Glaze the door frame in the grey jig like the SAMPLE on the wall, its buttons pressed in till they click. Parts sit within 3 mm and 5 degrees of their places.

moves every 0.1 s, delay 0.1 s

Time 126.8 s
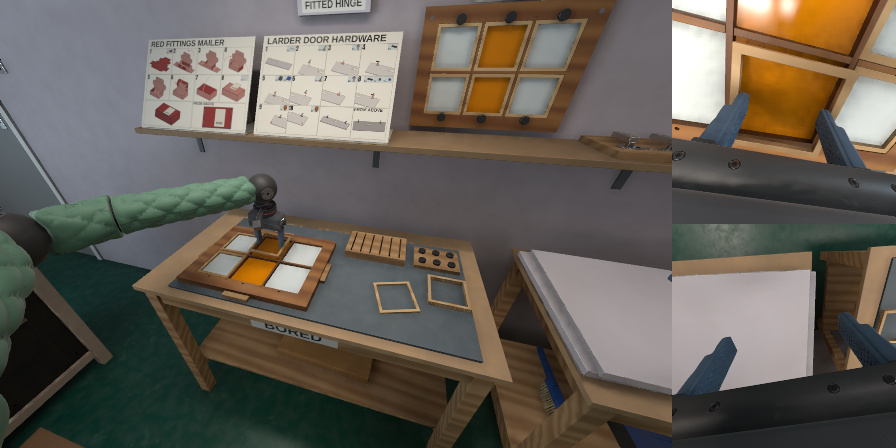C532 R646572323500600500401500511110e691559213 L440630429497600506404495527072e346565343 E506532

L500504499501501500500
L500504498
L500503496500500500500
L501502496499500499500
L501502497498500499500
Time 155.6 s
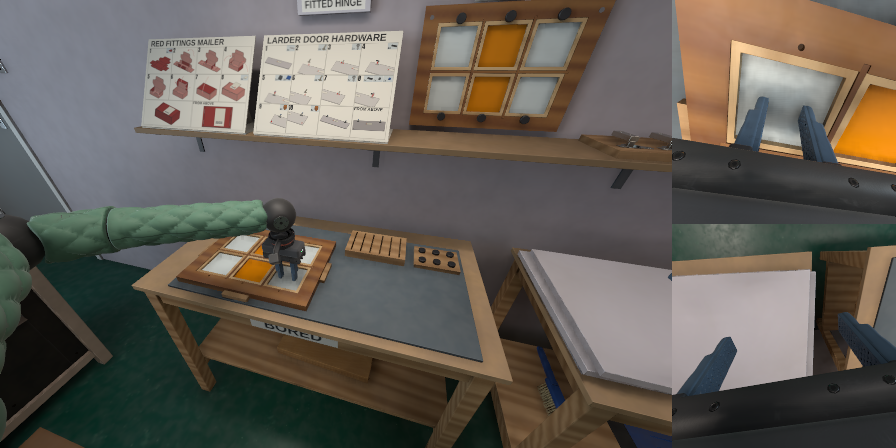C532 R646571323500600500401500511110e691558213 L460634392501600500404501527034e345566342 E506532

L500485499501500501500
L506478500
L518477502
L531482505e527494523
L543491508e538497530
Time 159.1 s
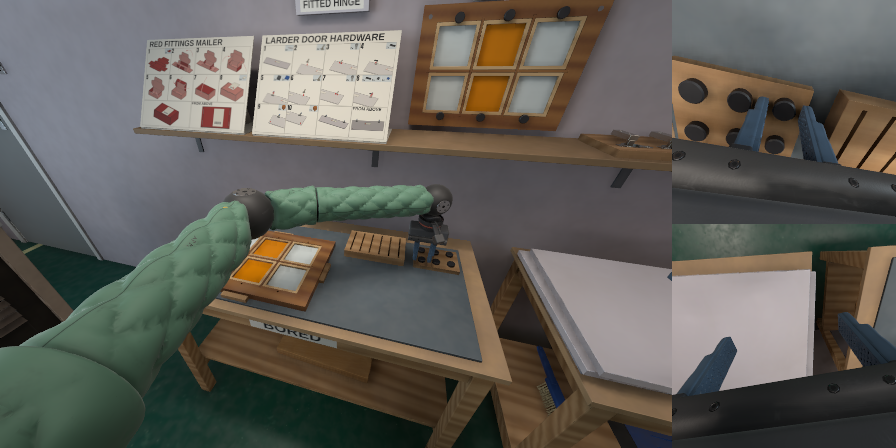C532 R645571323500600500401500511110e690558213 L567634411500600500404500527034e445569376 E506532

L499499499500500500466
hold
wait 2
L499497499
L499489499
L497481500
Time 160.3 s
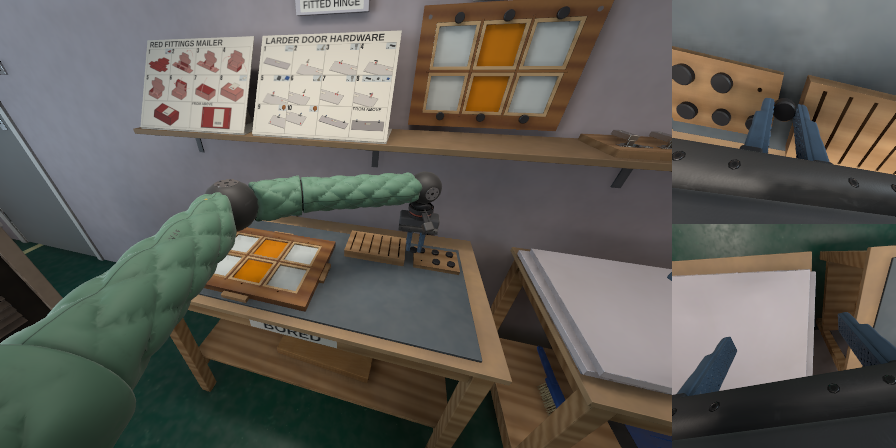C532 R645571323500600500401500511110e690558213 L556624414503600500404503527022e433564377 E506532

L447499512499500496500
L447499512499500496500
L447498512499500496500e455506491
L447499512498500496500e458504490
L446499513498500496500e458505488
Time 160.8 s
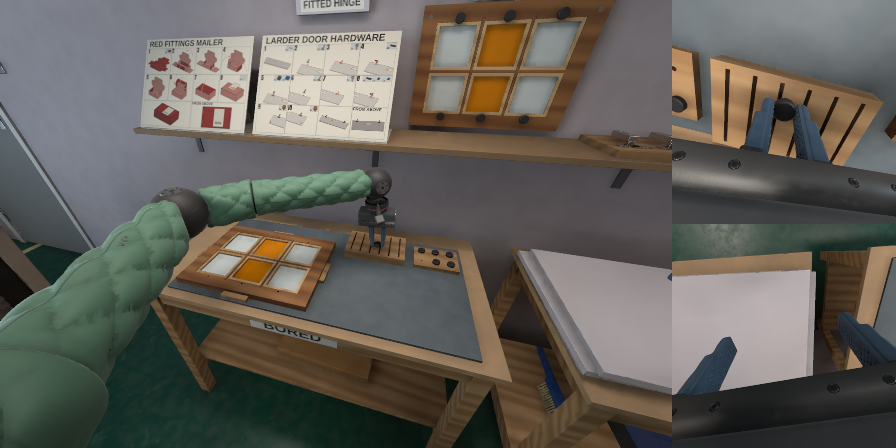C532 R646571323500600500401500511110e690558213 L528625421511599498404511527022e406567373 E506532

L446499513499500496500
L445499513499500496500
L446498512499500497500
L447499512498500497500e467503485
L448498512498500496500e469502485
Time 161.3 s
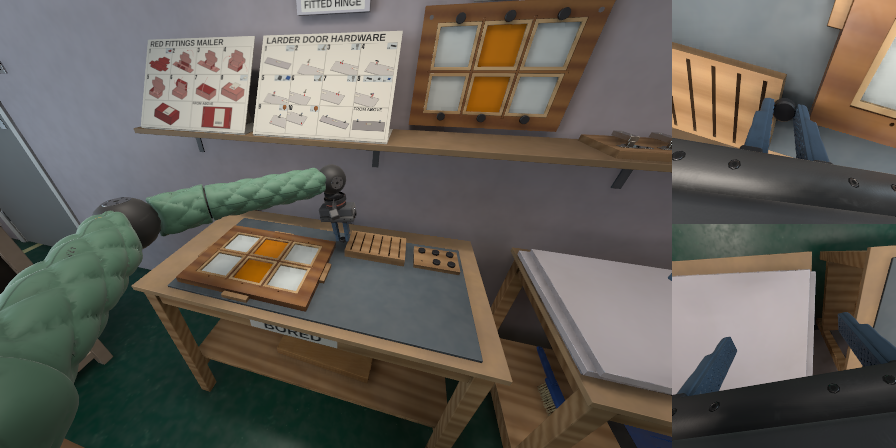C532 R646571323500600500401500511110e691558212 L500625428518598495405518527022e382570365 E506532

L447498513499500496500e470505484
L451501511499500497500e474505485
L461504509499500497500
L475508506
L488510502
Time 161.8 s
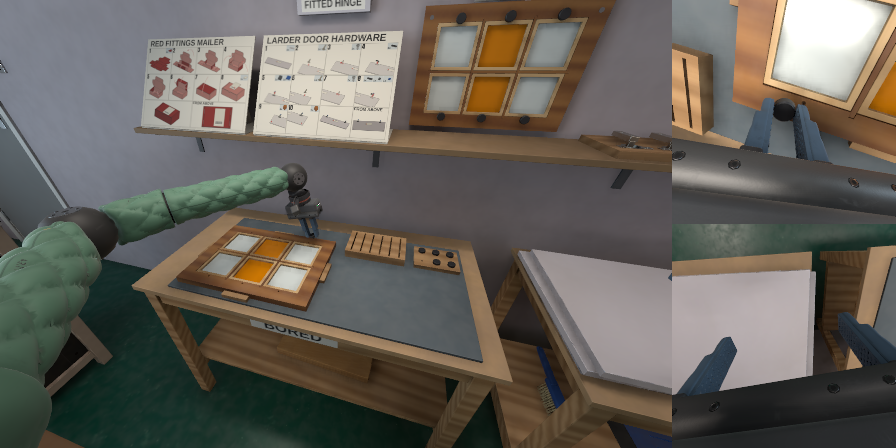C532 R646571323500600500401500511110e691558213 L475626434524597493407525526022e365570356 E506532

L496507500
hold
hold
hold
L499499499
L499502500501500499500
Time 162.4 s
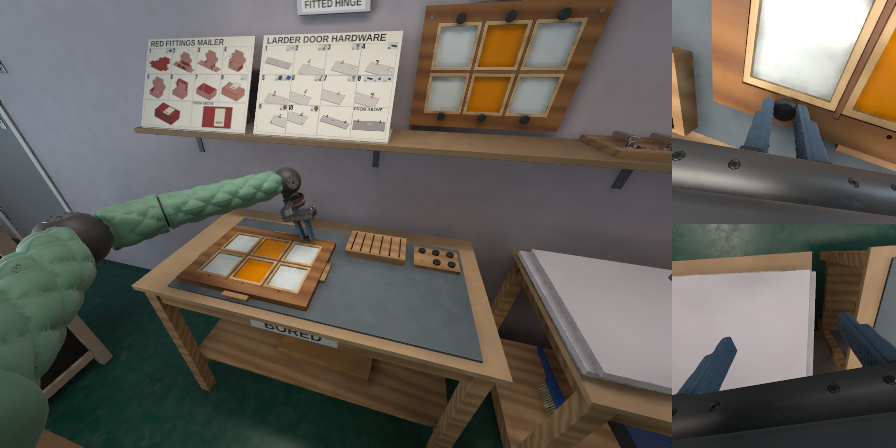C532 R646571323500600500401500511110e691558212 L472629435525597493407526526022e364572355 E506532

L499503500
L498501500
L498499499501500503500
L499499499503500509500
L500500499504500513500
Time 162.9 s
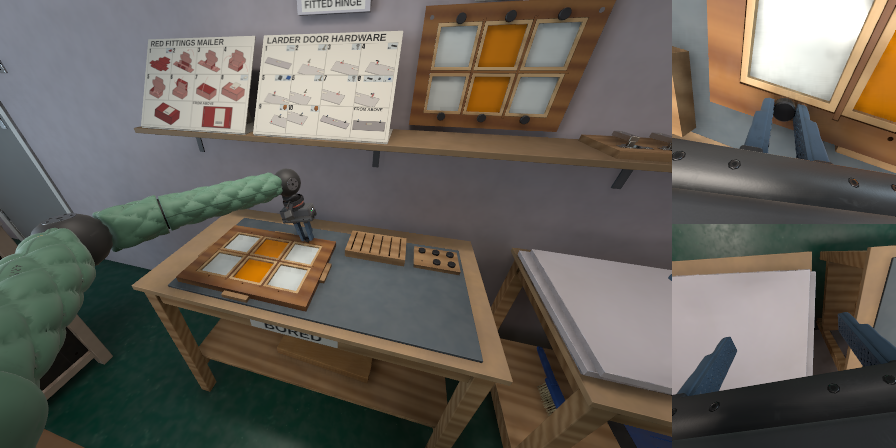C532 R646571323500600500401500511110e691558212 L471630435524597494407525526022e364573355 E506532

L501501499504500513500
L501503499503500512500
L500504499503500510500
L500504499
L499503499501500502500e507499504
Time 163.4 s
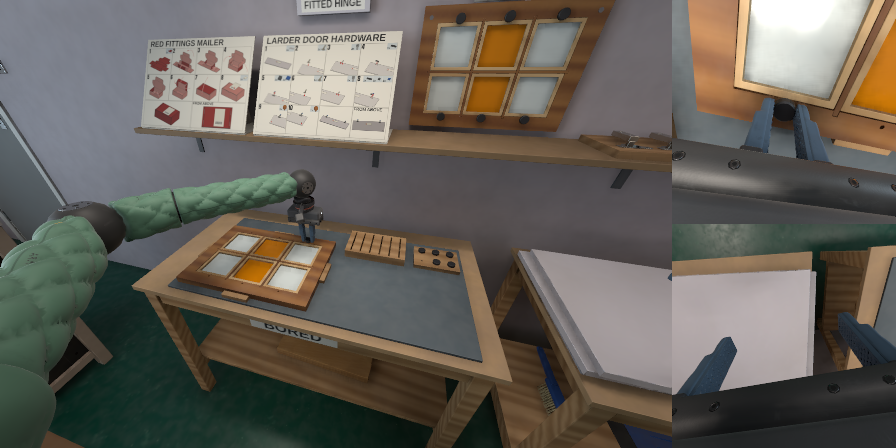C532 R646571323500600500401500511110e691558213 L472631435502600500404502527022e370568359 E506532

L499503499
L499505499
hold
L499503499
L499501499
L499499499
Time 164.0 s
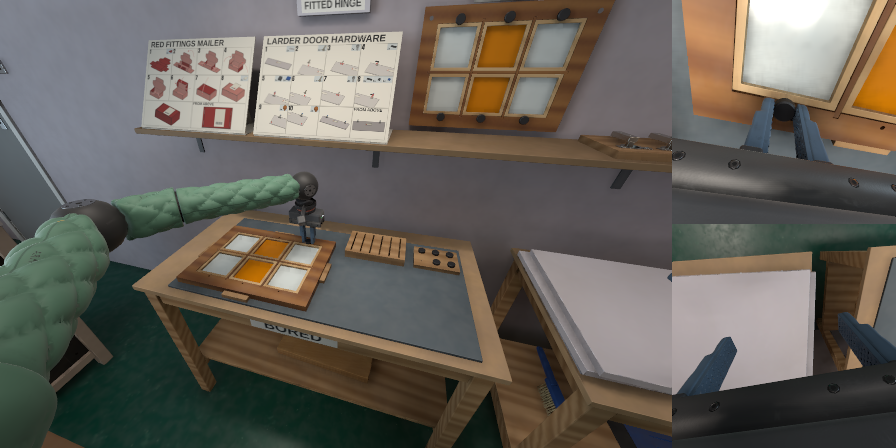C532 R646571323500600500401500511110e691558213 L472632435500600502404500527022e370567360 E506532

L499498499
hold
hold
L499498499500500500511
hold
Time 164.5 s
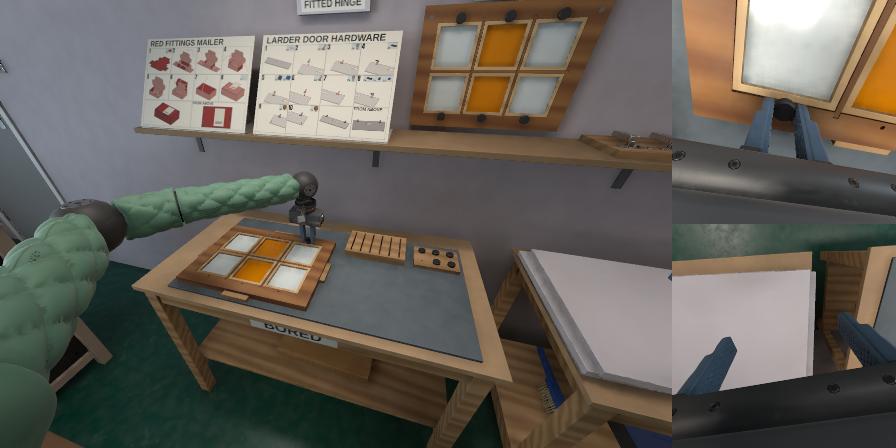C532 R646571323500600500401500511110e691558213 L472632435500600501404500527022e370567359 E506532

hold
hold
L500497499
L500489500
L502481498
L510477489
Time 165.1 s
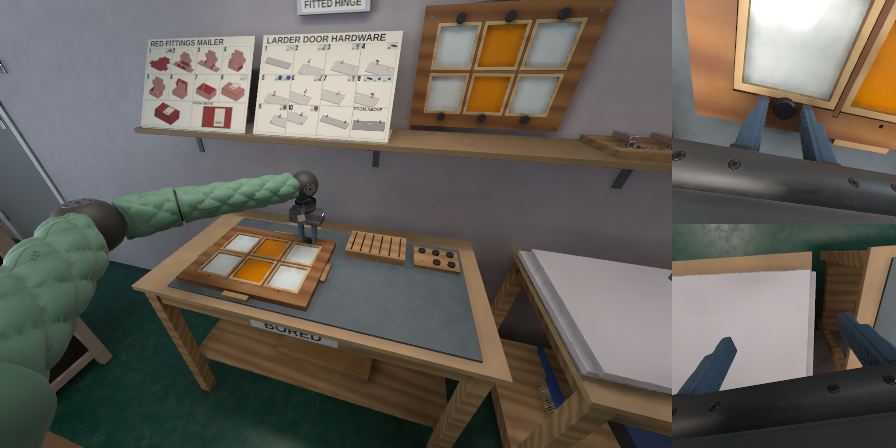C532 R646571323500600500401500511110e691558212 L472631435500600501404500527033e370566359 E506532

L520479479
L529486470e512494507
L535495466
L539498464
L540498466
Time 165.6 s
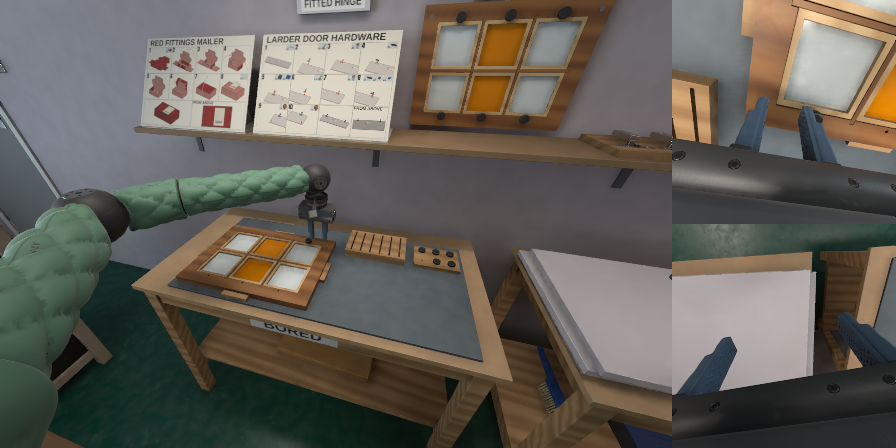C532 R646571323500600500401500511110e691558213 L484622424500600502404500527033e374562361 E506532

L544498471
L548499478e540502517
L551500487499500500500e546501518
L551500495e549504517
L551501501e552505516
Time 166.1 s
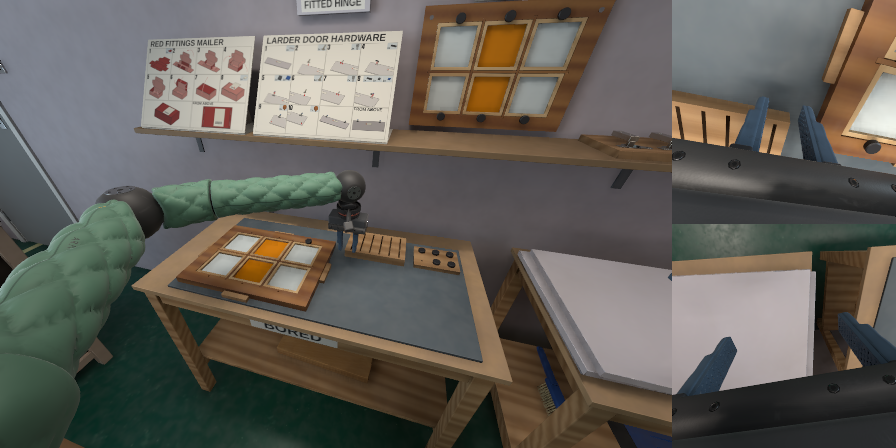C532 R646571323500600500401500511110e691558213 L508623411500600501404500527033e389564368 E506532

L551501507e553504514
L550501513e555505512
L548501515e556503510
L549501517
L548501517
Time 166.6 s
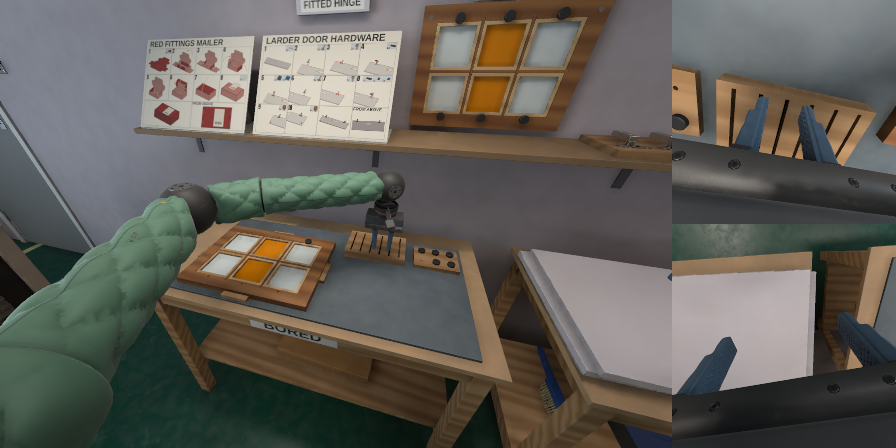C532 R646571323500600500401500511110e690558213 L536624415500600500404500527033e416565375 E506532

L550502517
L547502515e559504500
L544504509e555503498
L538505503
L527505500
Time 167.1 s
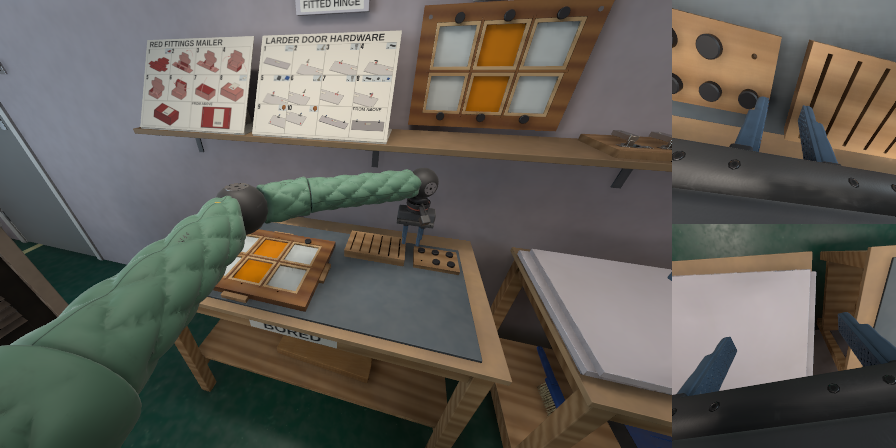C532 R645571323500600500401500511110e690558213 L561627423500600500404500527033e444566376 E506532

L517503499
L507501499
hold
hold
L499499498
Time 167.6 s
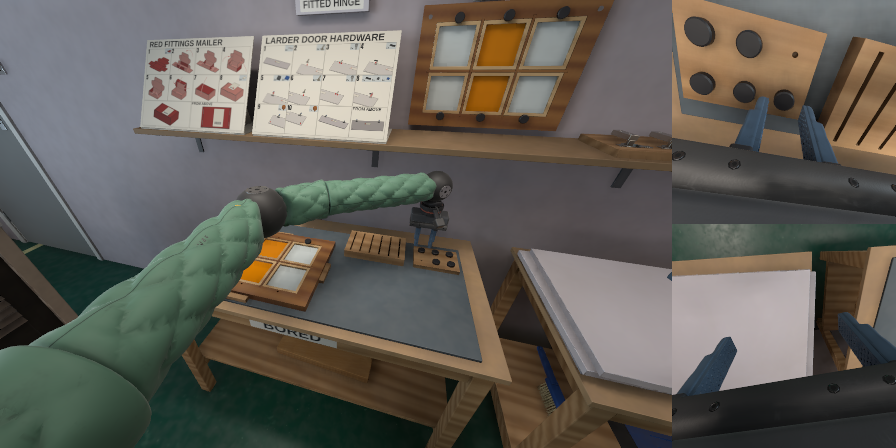C532 R645571323500600500401500511110e690558213 L570629423500600500404500527033e452567375 E506532

L499505498
L499510498
L499511499499499500500
L499508499
L499504499
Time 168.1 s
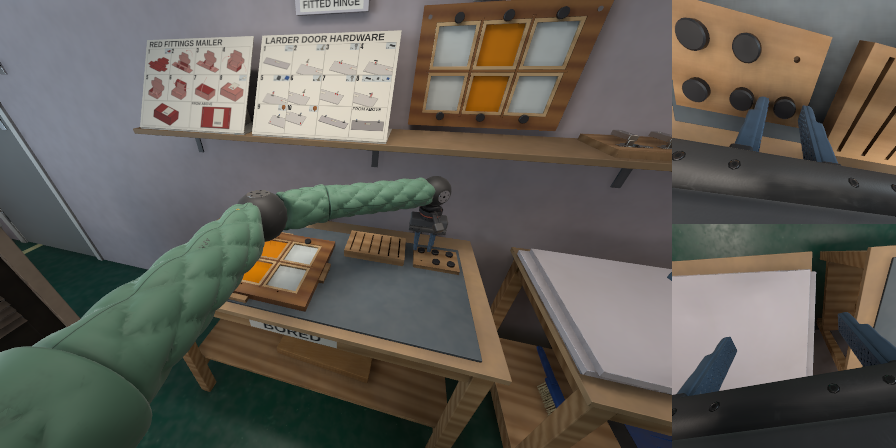C532 R645571323500600500401500511110e690558213 L570633423500600500404500526033e453569375 E506532

hold
hold
L499498499500500500466
hold
hold
hold
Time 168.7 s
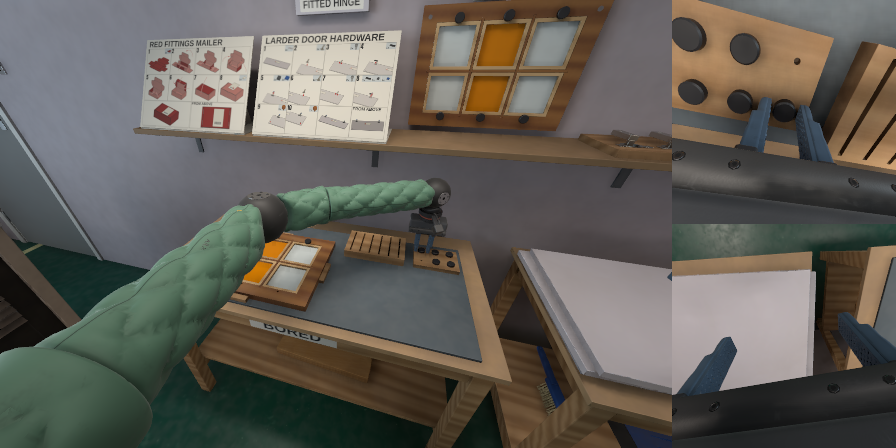C532 R645571323500600500401500511110e690558213 L570634423500600499404500526023e453570375 E506532

L499497499
L499489499
L497481500e504491500
L486477501500500499500
L473478503500500498500
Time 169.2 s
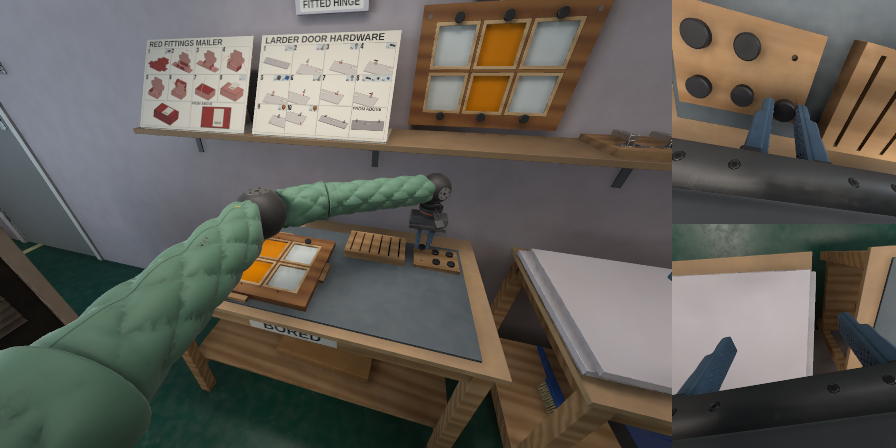C532 R645571323500600500401500511110e690558213 L569629423500600500404500526022e452568375 E506532

L459486506499500497500
L452493507499500497500e458504501
L448499507499500497500e456504500
L448499507499500498500e458505498
L447499507499500498500e457506496
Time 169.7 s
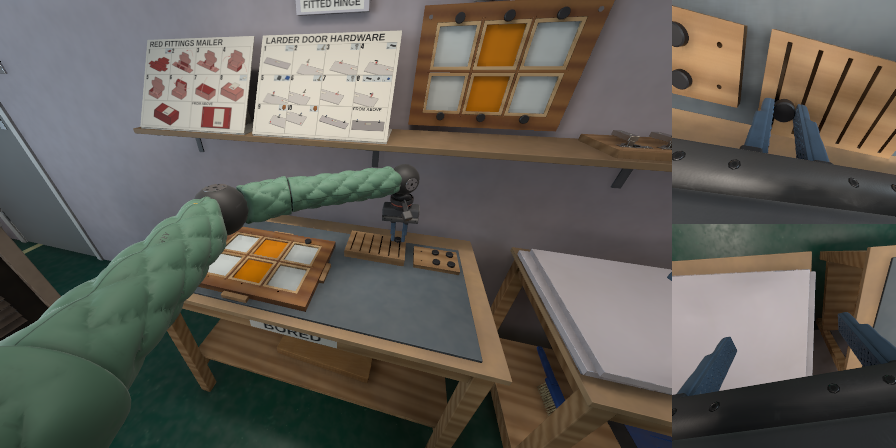C532 R645571323500600500401500511110e690558213 L546625426505600499404505526022e430566376 E506532

L447498507499500497500e456506494
L447499507499500497500e456507492
L448499507498500497500e460507491
L447498508499500497500e461506490
L448498508499500497500e462503489
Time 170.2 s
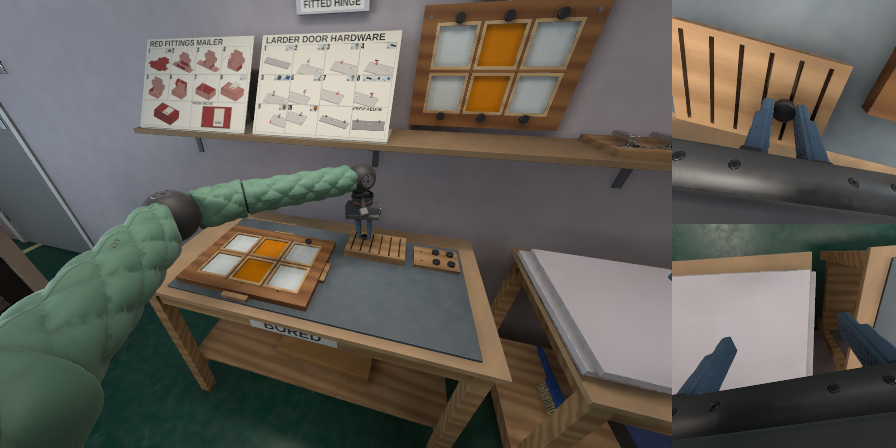C532 R646571323500600500401500511110e690558213 L519625431510599497404511526022e404568372 E506532

L446499507499500497500
L446499507499500497500
L448498507499500497500
L448498507499500497500e469503486
L447499507499500497500e468502484
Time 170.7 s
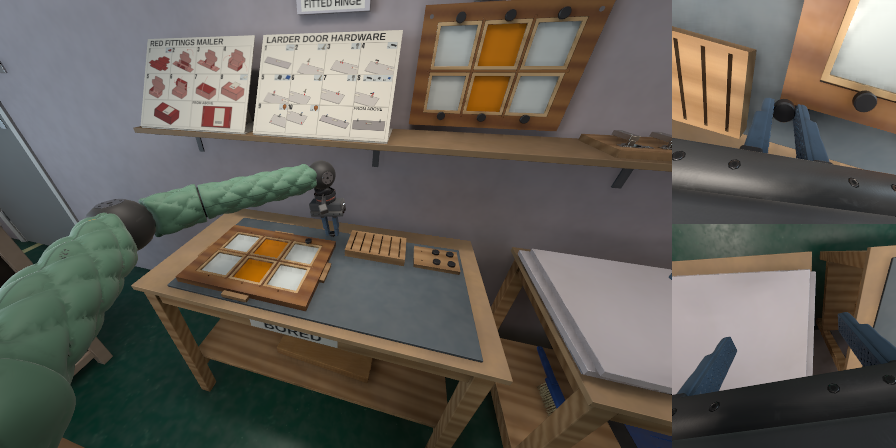C532 R646571323500600500401500511110e691558213 L491624435516599496405516526022e381570365 E506532

L447498508499500497500e470501484
L447499508499500497500
L448498507
L448499507500500498500
L449500507499500497500e478501485
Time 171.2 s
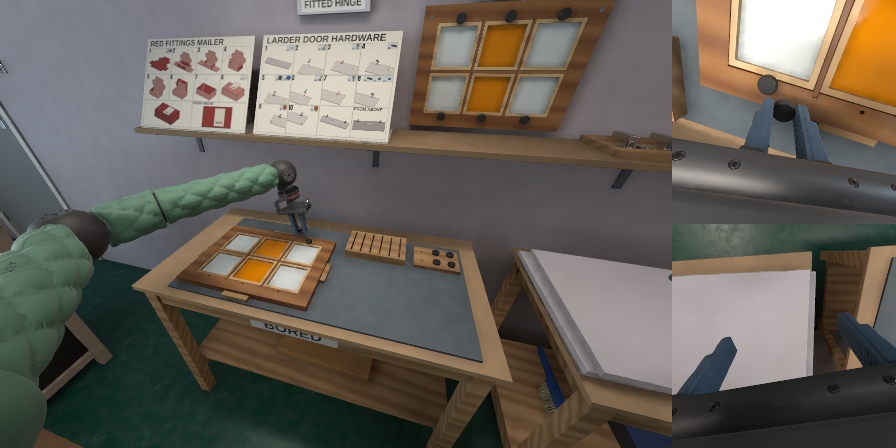C532 R646571323500600500401500511110e691558212 L460624440521598494406522526022e360571353 E506532

L453501506499500497500
L462503505500500498500
L475508503500500499500
L488510501
L496507500
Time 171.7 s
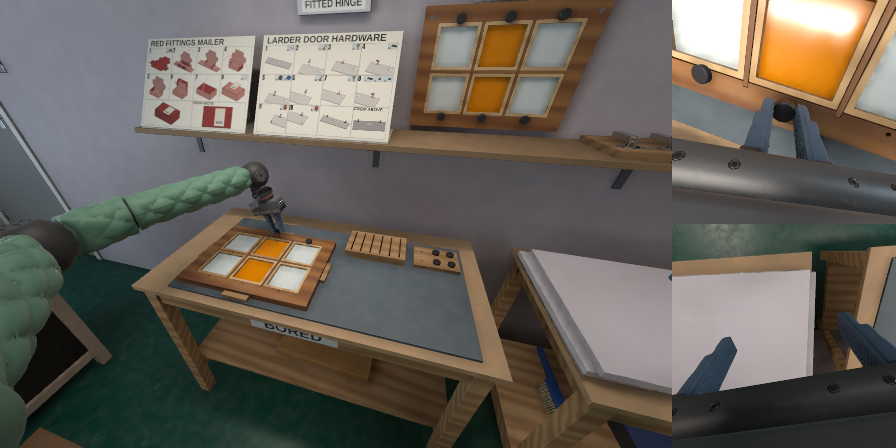C532 R647571323500600500401500511110e691558213 L444627443525597493407526526022e353572347 E506532

hold
hold
hold
L500500499500500499500
L501502499
L500504500
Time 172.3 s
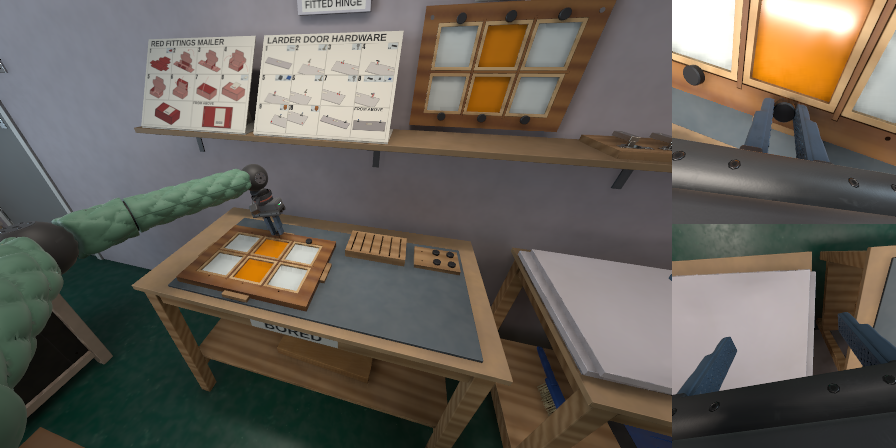C532 R646571323500600500401500511110e691558212 L444629443525597493407526526022e352573346 E506532

L499502500
L498500500500501502500
L499499499502501507500
L500499499504500512500
L501500499504499513500
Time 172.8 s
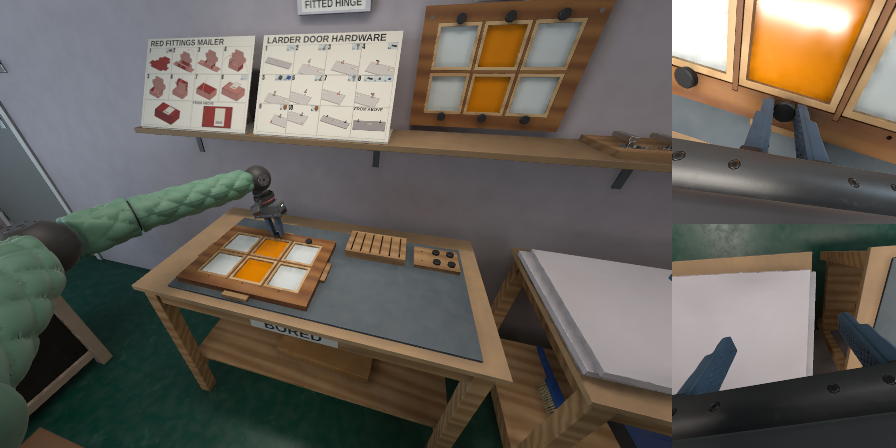C532 R646571323500600500401500511110e691558212 L444630443519598495406519527022e353572347 E506532

L501501499503500513500
L501502499503500511500e513494510
L500503499502500507500
L500503499
L499505499
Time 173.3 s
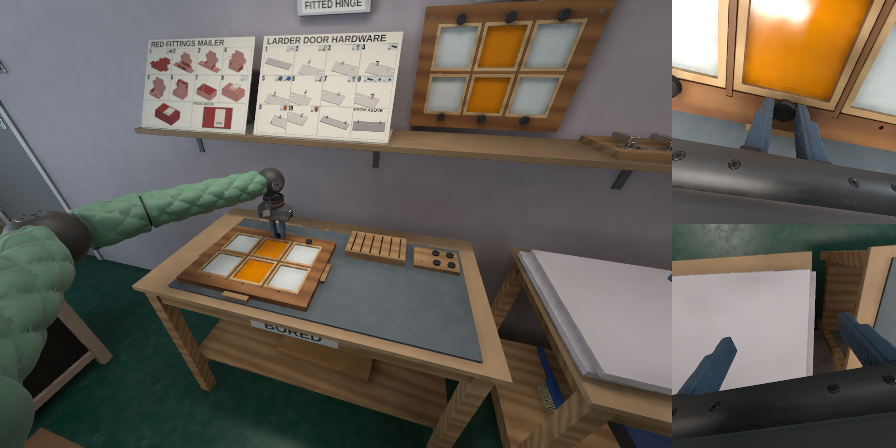C532 R646572323500600500401500511110e691558212 L444632443500600500404500527022e357569351 E506532

L499505499
hold
hold
L500502499
L500499499
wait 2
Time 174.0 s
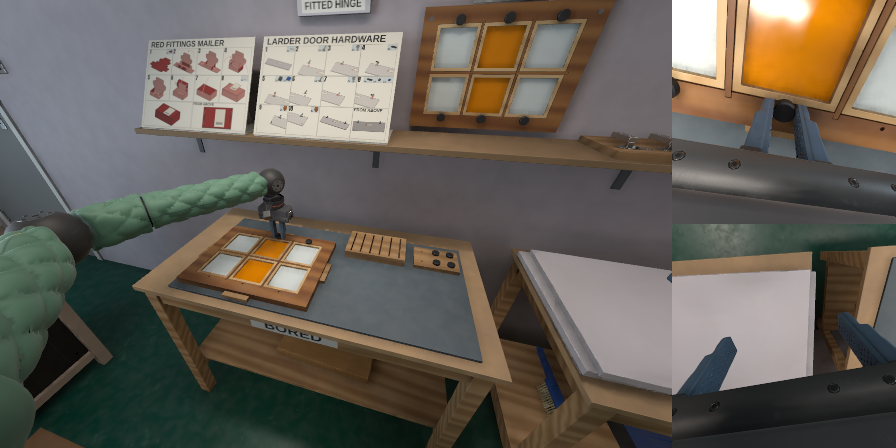C532 R646572323500600500401500511110e691558213 L444633443500600500404500527022e358569351 E506532

hold
L500499499500500499511
hold
hold
L499498499
L499494499
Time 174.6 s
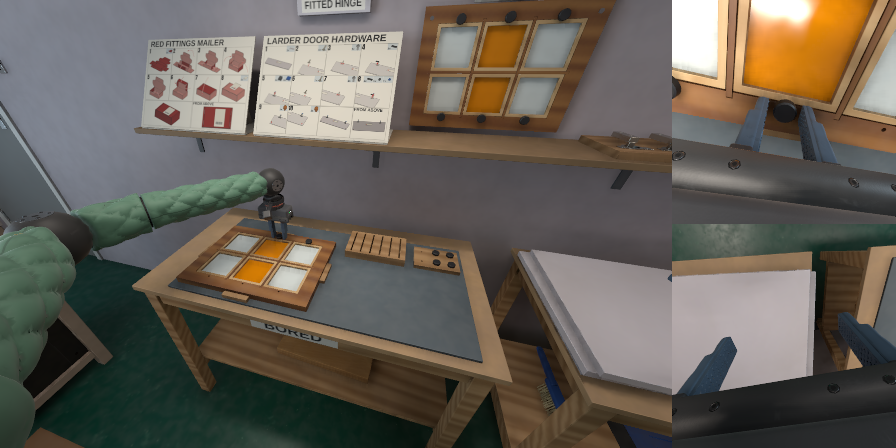C532 R646572323500600500401500511110e691559212 L444633443501600500404501527033e357569351 E506532

L499486499
L505480497500500501500
L519478494e513492510
L534482491e518493513
L546490488e527498518
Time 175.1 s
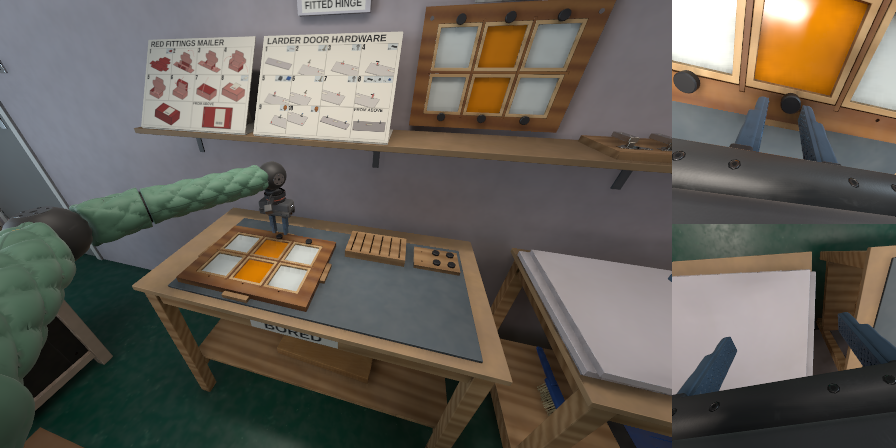C532 R646571323500600500401500511110e691559212 L448626442500600500404500527033e359567352 E506532

L551497486e531503519
L553500485e534504520
L551501486e533506518
L553499486e535504518
L554499485e538505518
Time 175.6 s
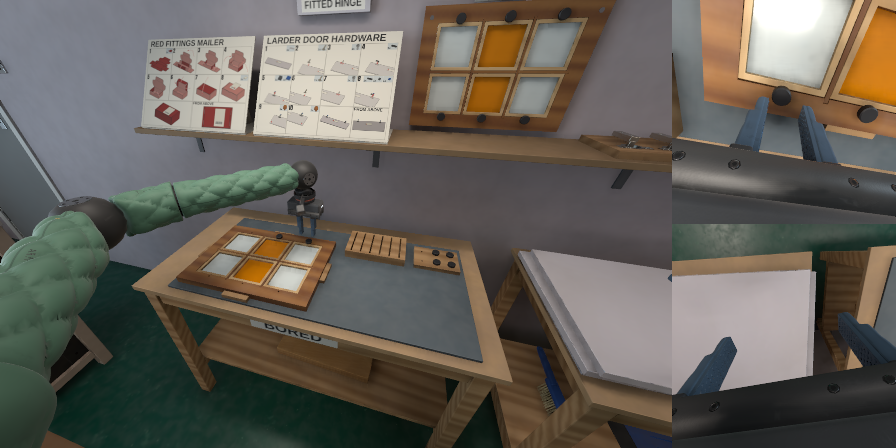C532 R646571323500600500401500511110e691558212 L474624435500600500404500527033e372566360 E506532

L554500485e539505517
L553500486e540504516
L552499486e541504515
L552499485e543506514
L552500485e544504513
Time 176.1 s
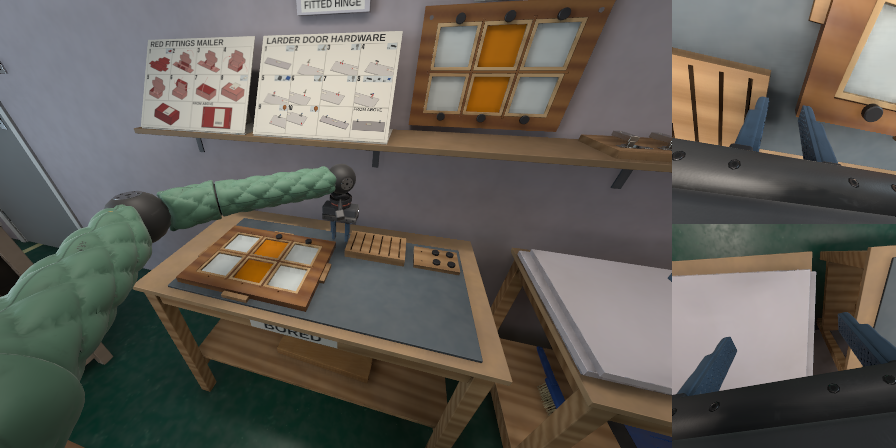C532 R646571323500600500401500511110e691558212 L503625427500600500404500527033e391567369 E506532

L552499486
L553499486
L553499486
L553500485e549503507
L553499485e552501506
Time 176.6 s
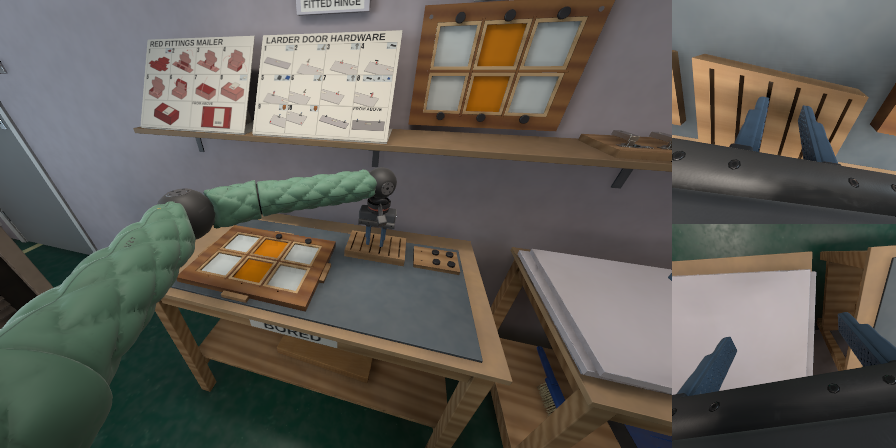C532 R646571323500600500401500511110e690558213 L531625420500600499404500527033e414568374 E506532

L552499486e552501504
L553500485501500499500
L553500485
L549502486
L545504488
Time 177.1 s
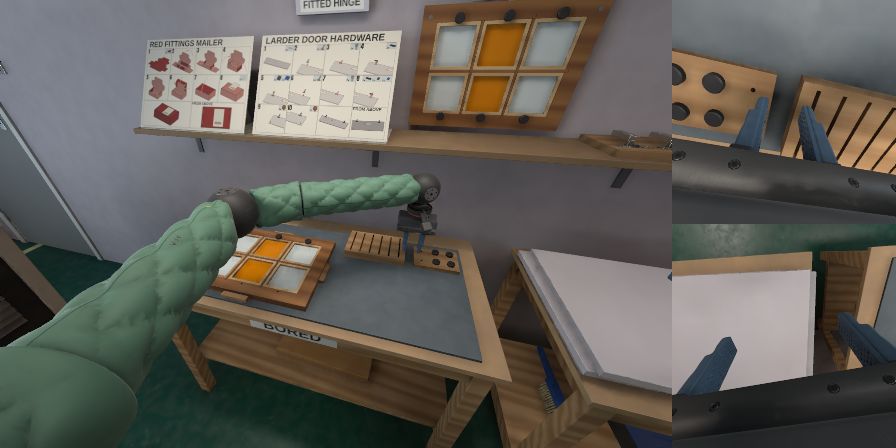C532 R646571323500600500401500511110e690558213 L560626412500600500404500527033e439569376 E506532

L536505490e543504496
L524504493
L513502496
L505500497
hold
